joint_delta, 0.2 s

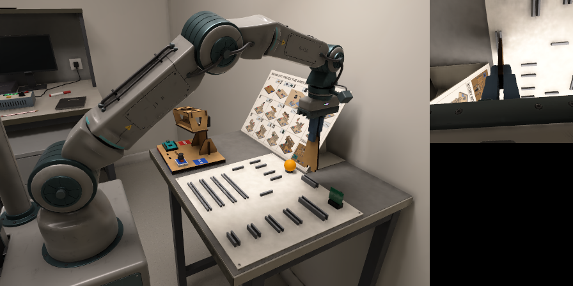R joints 9 47 20 61 -15 74 97, 705 6 1029, 1 0 -100, -100 -2 -1, 5. Torso joints 527. Base. Camera 123 -554 1370, 38 82 -43, 90 -43 -1

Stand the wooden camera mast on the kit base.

R485438503547515515527495 B500500500
